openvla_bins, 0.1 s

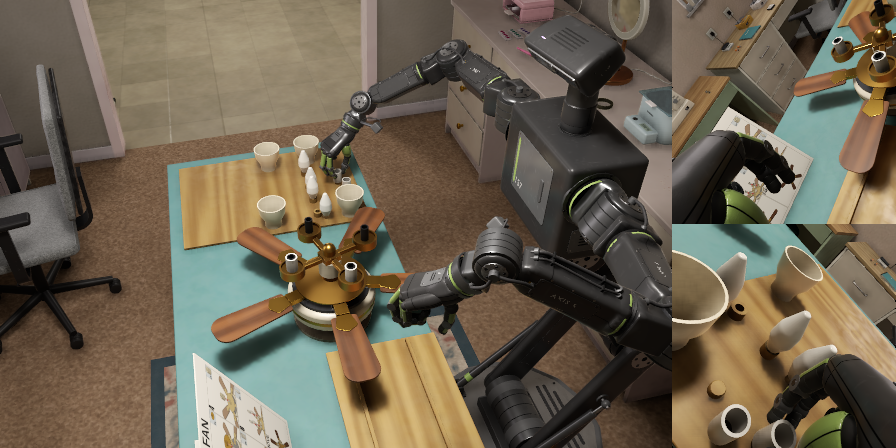R 4 -157 2054, 3 78 63, -86 34 -38, 18, tips 15 29 124, 24 60 125, 6 63 125, -10 40 62, -21 39 56. L 148 165 1143, 4 77 63, 92 22 -32, 49, tips 15 -15 124, 24 -78 125, 6 -79 126, -9 -40 66, -22 -39 60. Base. Camera 1220, -4 -78 -63

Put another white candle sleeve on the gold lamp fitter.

129 123 113 128 128 128 7 128 128 128 128 128 128 128 128 128 128 128 127 128 128 128 128 128 128 128 128 128 129 128 128 128 128 128 128 128 128 128 128 128 128 128 128 128 128 128 128
